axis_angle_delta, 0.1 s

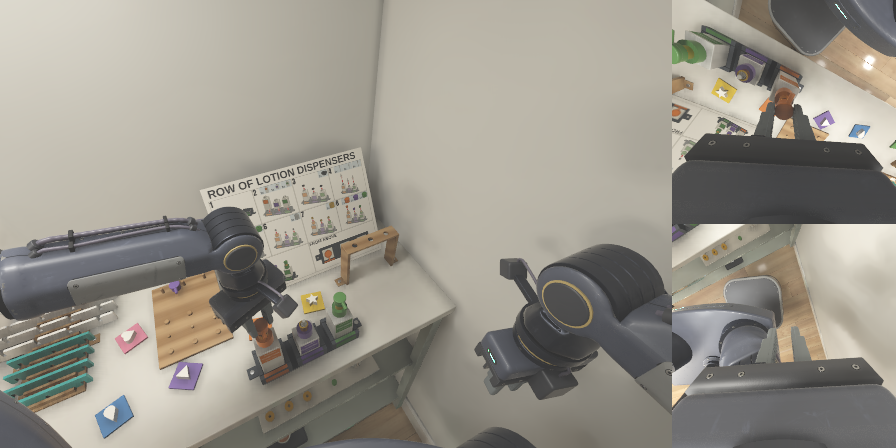R 169 -270 240, 0 0 -100, 0 -100 0, 20. L 355 73 174, 0 0 -100, -61 79 0, 25. Base. Camera 52 -15 697, 71 -13 -69, -17 -98 0

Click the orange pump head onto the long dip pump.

right position: 0.0 0.0 0.0
left position: -0.1 0.0 -0.9; rotation: -0.18 0.98 -0.12 0.1; gripper: 1.4
base: 0.0 0.0 0.0
